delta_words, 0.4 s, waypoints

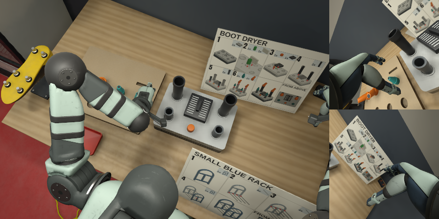R 453 750 286, 0 100 0, 24 0 97, 81, tips 13 -10 103, 18 89 104, 3 90 105, -11 90 102. L -46 936 383, 3 99 13, -17 13 -98, 80, tips 12 7 104, 20 -86 105, 6 -85 105, -8 -34 56. Base. Camera 1124, 1 94 35, 100 -1 0

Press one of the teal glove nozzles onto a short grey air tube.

R left 1 away 1 tipaway 0 L left 45 down 23 away 65 tipnear 2 ccw 2 close 1t500500500i500500500m500500500r500500500 B500500500
